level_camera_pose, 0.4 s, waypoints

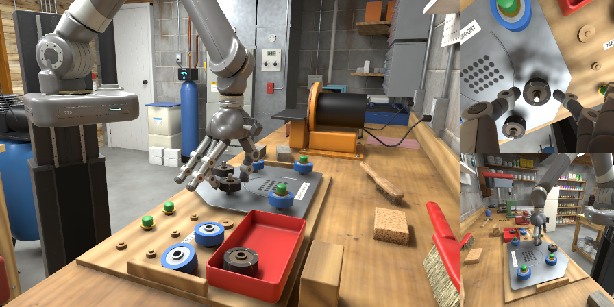R 3 266 772, 0 100 1, -82 0 -58, 63, tips 0 -45 176, 30 125 157, 0 42 178, -30 124 158. Camera 1234, 0 26 97, 100 -1 0
R501566443500600501418500442063t500500500i500500500m500500500r500500500

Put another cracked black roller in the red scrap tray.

R501567443500600500418500442038t500509499i500499501m500489500
